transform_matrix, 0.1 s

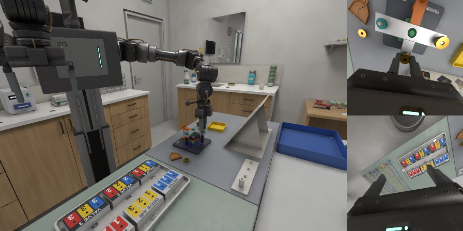R 459 -140 387, 0 0 -100, 0 100 0, 110. L 468 463 115, 0 0 -100, -33 94 0, 25. Camera 1003 -117 465, -76 55 -33, 60 80 -3
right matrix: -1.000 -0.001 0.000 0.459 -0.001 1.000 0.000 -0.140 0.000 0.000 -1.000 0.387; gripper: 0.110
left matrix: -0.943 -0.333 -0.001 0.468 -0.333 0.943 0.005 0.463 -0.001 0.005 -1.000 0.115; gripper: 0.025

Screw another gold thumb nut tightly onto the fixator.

left matrix: -0.988 0.157 0.002 0.468 0.157 0.988 0.004 0.463 -0.001 0.005 -1.000 0.114; gripper: 0.000
